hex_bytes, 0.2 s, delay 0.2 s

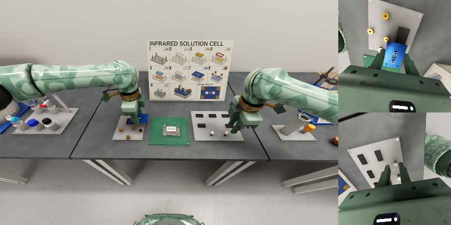R 254 393 266, 0 100 1, -1 1 -100, 24. L -138 402 327, 1 100 1, 1 -1 100, 50. Base. Head 1 49. Camera 461, 0 75 66, 100 0 0

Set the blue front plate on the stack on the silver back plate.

800800800800800800C735CE75D7F88057F381D93A800800800800800
